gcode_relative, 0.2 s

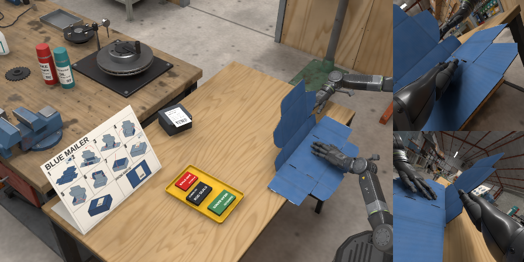R 554 -253 835, 12 54 -84, 35 76 54, 30, tips 56 104 74, 24 145 96, 4 154 102, -17 142 102, -40 123 85. L 425 -76 757, 30 -21 -93, -77 52 -37, 30, tips 55 -104 74, 27 -143 97, 5 -154 98, -18 -146 96, -40 -121 88. Base. Camera 430 1293 2093, 31 -67 -68, -91 -42 0

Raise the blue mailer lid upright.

T1 G91 G1 X-35.5 Y10.7 Z5.4 A-0.3 B-2.2 C0.6 S31.0
T2 G91 G1 X0.0 Y0.0 Z0.0 A0.0 B0.0 C0.0 S27.0
T2 M100 (index) -0.1 -0.6 -1.1
